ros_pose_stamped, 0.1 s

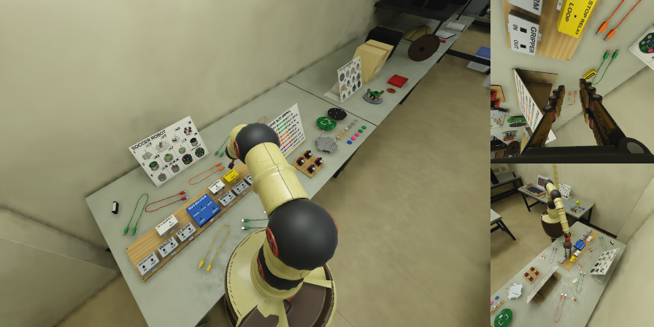R 591 -358 206, 39 -48 -79, 88 45 16, 31. Base. Camera 30 137 1086, 44 -42 -80, -69 -72 0
pose: {position: {x: 0.5907, y: -0.3576, z: 0.2058}, orientation: {x: 0.515, y: 0.793, z: -0.099, w: 0.311}}
gripper: {position: 0.0309}
base: {forward: 0.0000, left: 0.0000, turn_left: 0.000}

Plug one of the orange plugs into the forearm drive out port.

pose: {position: {x: 0.6250, y: -0.3151, z: 0.1898}, orientation: {x: 0.595, y: 0.732, z: -0.115, w: 0.309}}
